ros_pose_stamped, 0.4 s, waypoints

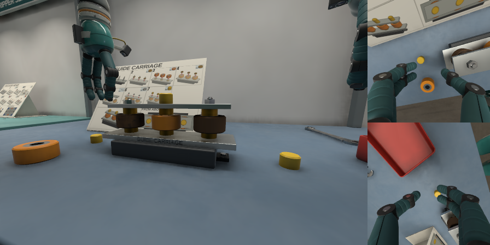R 423 -159 138, 0 0 -100, -88 47 0, 33, tips 0 -26 146, 12 24 147, -12 25 147. L 441 305 125, 4 4 -100, -34 -94 -5, 48, tips 0 33 146, 12 -32 146, -12 -32 146. Base. Camera 182 25 101, 95 27 -14, 27 -96 0
right_pose: {position: {x: 0.4234, y: -0.1586, z: 0.1380}, orientation: {x: -0.515, y: 0.857, z: 0.002, w: 0.000}}
right_gripper: {position: 0.0331}
right_thumb: {thumb_x: 0.0000, thumb_y: -0.0256, thumb_z: 0.1457}
right_index: {index_x: 0.0115, index_y: 0.0244, index_z: 0.1467}
right_middle: {middle_x: -0.0115, middle_y: 0.0247, middle_z: 0.1467}
left_pose: {position: {x: 0.4406, y: 0.3054, z: 0.1250}, orientation: {x: -0.984, y: 0.176, z: -0.016, w: 0.023}}
left_gripper: {position: 0.0483}
left_thumb: {thumb_x: 0.0000, thumb_y: 0.0335, thumb_z: 0.1456}
left_index: {index_x: 0.0115, index_y: -0.0317, index_z: 0.1464}
left_middle: {middle_x: -0.0115, middle_y: -0.0322, middle_z: 0.1463}
base: {forward: 0.0000, left: 0.0000, turn_left: 0.000}

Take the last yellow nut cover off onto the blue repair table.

right_pose: {position: {x: 0.4231, y: -0.1705, z: 0.1508}, orientation: {x: -0.505, y: 0.863, z: -0.005, w: -0.002}}
right_gripper: {position: 0.0333}
right_thumb: {thumb_x: 0.0000, thumb_y: -0.0263, thumb_z: 0.1449}
right_index: {index_x: 0.0115, index_y: 0.0244, index_z: 0.1466}
right_middle: {middle_x: -0.0115, middle_y: 0.0249, middle_z: 0.1467}
left_pose: {position: {x: 0.4289, y: 0.1700, z: 0.1676}, orientation: {x: -0.984, y: 0.176, z: -0.010, w: 0.019}}
left_gripper: {position: 0.0486}
left_thumb: {thumb_x: 0.0000, thumb_y: 0.0336, thumb_z: 0.1456}
left_index: {index_x: 0.0115, index_y: -0.0327, index_z: 0.1461}
left_middle: {middle_x: -0.0115, middle_y: -0.0331, middle_z: 0.1462}
